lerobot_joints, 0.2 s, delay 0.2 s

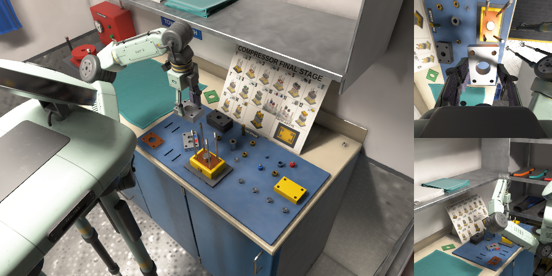R joints -46 122 48 109 -137 -112 15, 500 -128 256, 0 1 -100, -98 18 0, 58. Torso joints 617. Base. Camera -163 -631 912, 59 40 -70, 48 -87 -9
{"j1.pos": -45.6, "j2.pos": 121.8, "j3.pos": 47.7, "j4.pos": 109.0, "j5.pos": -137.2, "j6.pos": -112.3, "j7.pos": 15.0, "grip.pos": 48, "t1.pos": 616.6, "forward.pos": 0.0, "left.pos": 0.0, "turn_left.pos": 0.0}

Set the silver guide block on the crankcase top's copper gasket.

{"j1.pos": -30.0, "j2.pos": 121.6, "j3.pos": 48.3, "j4.pos": 107.9, "j5.pos": -136.7, "j6.pos": -112.6, "j7.pos": 4.3, "grip.pos": 40, "t1.pos": 616.3, "forward.pos": 0.0, "left.pos": 0.0, "turn_left.pos": 0.0}
